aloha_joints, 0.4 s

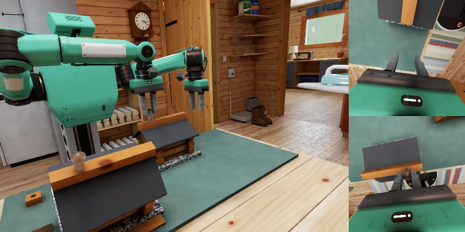R joints 109 5 -97 87 -71 85 -94, 531 102 975, 0 1 -100, -9 -100 -1, 24. L joints 115 61 -110 110 101 -88 -49, 535 342 943, 0 0 -100, -100 9 0, 46. Torso joints 516. Camera 1182 -295 1151, -76 60 -26, 63 77 -8
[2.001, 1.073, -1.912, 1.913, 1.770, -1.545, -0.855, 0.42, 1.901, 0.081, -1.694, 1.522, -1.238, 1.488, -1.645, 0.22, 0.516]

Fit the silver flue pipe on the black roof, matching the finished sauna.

[2.000, 1.071, -1.912, 1.909, 1.771, -1.545, -0.858, 0.42, 1.879, 0.078, -1.711, 1.527, -1.256, 1.471, -1.641, 0.01, 0.515]
